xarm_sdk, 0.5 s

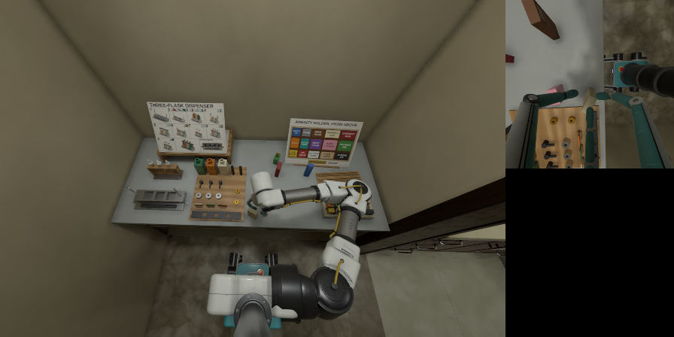R 363 -27 156, 0 0 -100, -84 55 0, 36, tips 0 -33 199, 18 10 200, -17 10 200. Base. Camera 54 -5 1100, 50 2 -87, 3 -100 0
arm.set_servo_cartesian([363.0, -27.0, 155.9, 180.0, -0.2, -123.1])
arm.set_gripper_position(176)
arm.move_thumb(0.0, -33.3, 199.4)
arm.move_index(17.6, 10.3, 199.7)
arm.move_middle(-17.1, 10.1, 199.7)
base.move(0.0, 0.0, 0.0)

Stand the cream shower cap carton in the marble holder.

arm.set_servo_cartesian([357.0, 12.5, 115.5, 180.0, 0.4, -119.4])
arm.set_gripper_position(174)
arm.move_thumb(0.0, -33.0, 199.5)
arm.move_index(17.6, 10.0, 199.3)
arm.move_middle(-17.7, 10.7, 198.9)
base.move(0.0, -0.2, 0.0)
